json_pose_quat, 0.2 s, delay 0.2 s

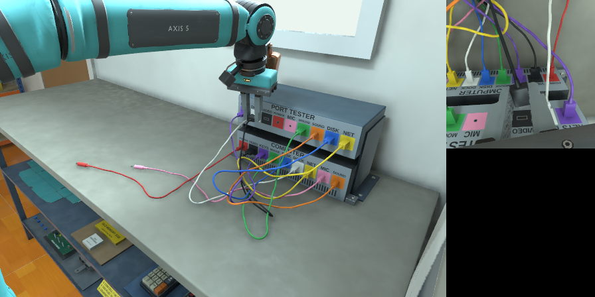R 688 -93 194, 20 4 -98, -19 98 1, 20. Base. Camera 99 -491 465, 68 57 -46, 65 -76 1
{"arm": {"position": [0.688, -0.093, 0.194], "rotation": [0.100, -0.096, 0.990, 0.012], "gripper": 0.020}, "base": [0.000, 0.000, 0.000]}

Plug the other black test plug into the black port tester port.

{"arm": {"position": [0.728, -0.091, 0.171], "rotation": [0.098, -0.001, 0.995, 0.002], "gripper": 0.000}}
